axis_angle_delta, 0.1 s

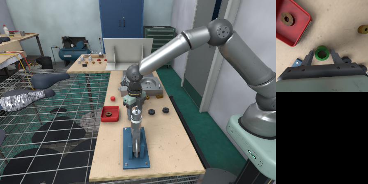R 629 -103 19, -1 0 -100, -74 -67 0, 60. Base. Camera 671 506 494, -8 -87 -49, -100 8 2

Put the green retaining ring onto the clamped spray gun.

position: 0.0 0.0 -0.2; rotation: -0.35 -0.88 0.34 0.1
base: 0.0 0.0 0.0
